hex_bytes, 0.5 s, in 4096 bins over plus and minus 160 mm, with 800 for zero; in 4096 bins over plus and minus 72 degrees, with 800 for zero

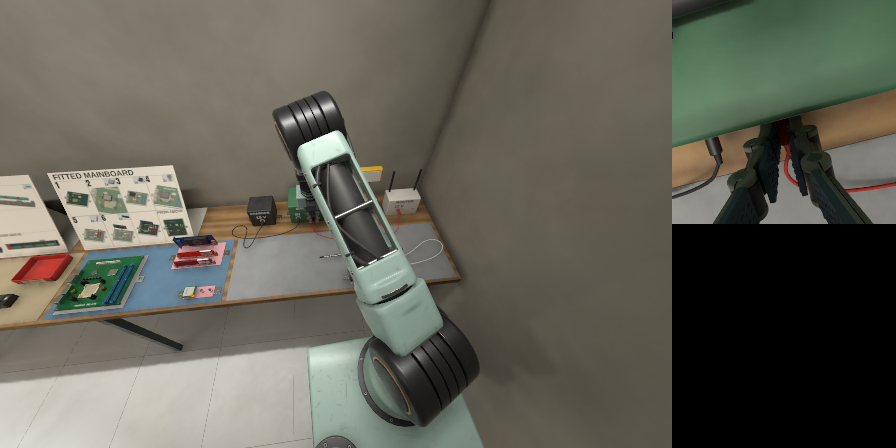R -93 698 612, -1 99 17, 99 0 10, 10. Camera 750, 0 77 64, 100 0 0

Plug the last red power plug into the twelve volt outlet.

8CA7FC82E800800800FFF
